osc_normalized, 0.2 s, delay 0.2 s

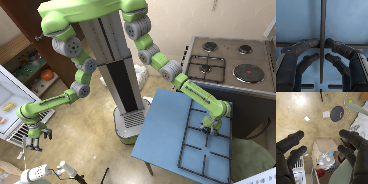R 387 -536 888, 25 -27 -93, 89 -32 33, 69, tips 18 -43 147, 18 42 147, -18 42 147, -18 -42 147. L 545 461 759, 0 0 -100, -57 -82 0, 12, tips 19 14 146, 18 -14 147, -18 -13 147, -18 14 147. Base. Camera 851 86 1659, -64 2 -76, 22 96 -16

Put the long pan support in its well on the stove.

[0.000, 0.000, 0.000, 0.000, 0.000, 0.000, -0.11, 0.000, 0.000, 0.000, 0.000, 0.000, 0.000, 0.000, 0.000, 0.000, 0.000, 0.000, 0.000, 0.000, 0.000, 0.000, 0.000, 0.000, 0.000, 1.00, 0.000, 0.017, 0.002, 0.000, 0.009, 0.000, 0.000, -0.018, -0.005, 0.000, 0.007, 0.002, 0.000, 0.000, 0.000]
